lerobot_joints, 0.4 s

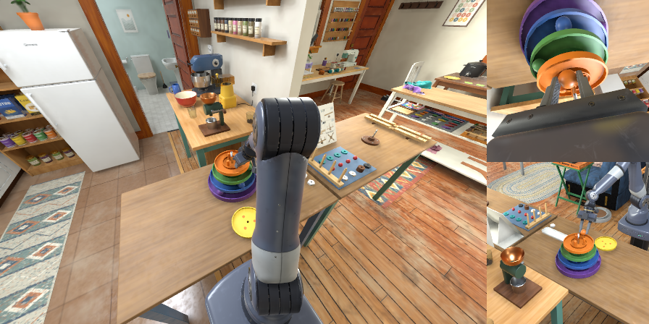R joints 27 27 96 30 35 -56, 532 -166 204, 49 7 -87, -14 99 0, 34. Torso joints 516. Base. Head -30 42. Camera 13 112 749, 65 -37 -67, -49 -87 0
{"j1.pos": 26.7, "j2.pos": 27.5, "j3.pos": 95.9, "j4.pos": 29.8, "j5.pos": 35.3, "j6.pos": -56.2, "grip.pos": 31, "t1.pos": 516.2, "forward.pos": 0.0, "left.pos": 0.0, "turn_left.pos": 0.0, "pan.pos": -29.6, "tilt.pos": 42.1}

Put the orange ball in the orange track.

{"j1.pos": 27.0, "j2.pos": 27.7, "j3.pos": 95.9, "j4.pos": 30.0, "j5.pos": 35.2, "j6.pos": -56.7, "grip.pos": 27, "t1.pos": 516.2, "forward.pos": 0.0, "left.pos": 0.0, "turn_left.pos": 0.0, "pan.pos": -29.6, "tilt.pos": 42.1}
